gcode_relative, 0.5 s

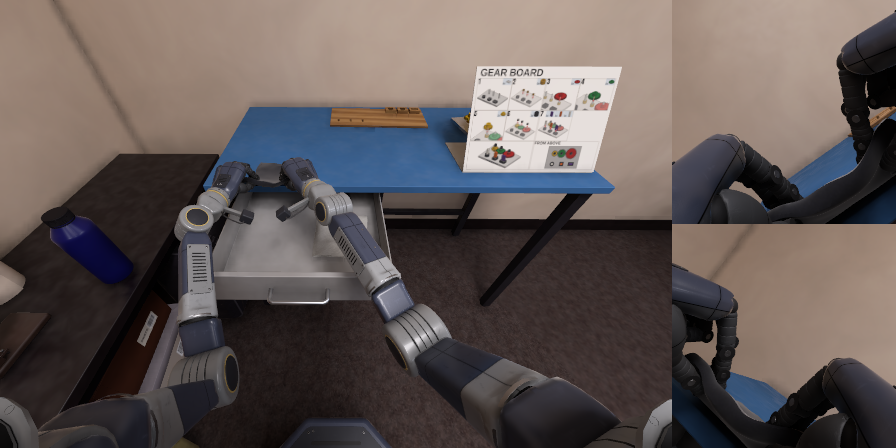R 719 146 881, 61 43 -67, 58 33 74, 1, tips 15 34 126, 25 50 126, 5 51 127, -10 42 56, -22 42 51. L 719 242 880, 75 -18 -64, -63 11 -77, 1, tips 15 -36 125, 25 -52 126, 7 -52 126, -10 -42 56, -22 -42 51. Base. Head 0 46. Camera 115 1 1323, 70 0 -72, 0 -100 0

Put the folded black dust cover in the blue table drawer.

T1 G91 G1 X-11.5 Y-2.2 Z36.3 A0.1 B6.8 C0.1 S0.0
T1 M100 (ring) 0.3 1.8 -0.8
T2 G91 G1 X-10.8 Y-1.9 Z36.9 A0.2 B6.4 C0.0 S0.0
